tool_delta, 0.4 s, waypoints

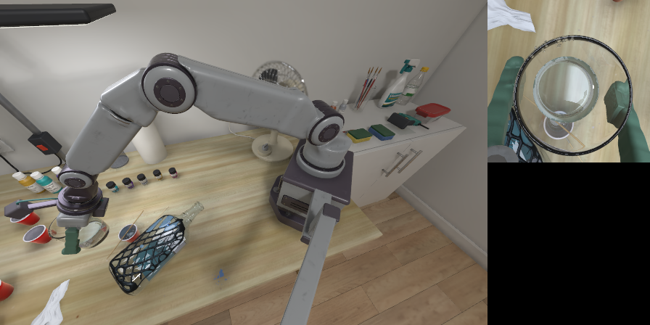R -413 411 169, -52 84 -13, -25 0 97, 86. Camera 548, 0 71 70, 100 0 0

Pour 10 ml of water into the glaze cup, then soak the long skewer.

R455568463492499514469
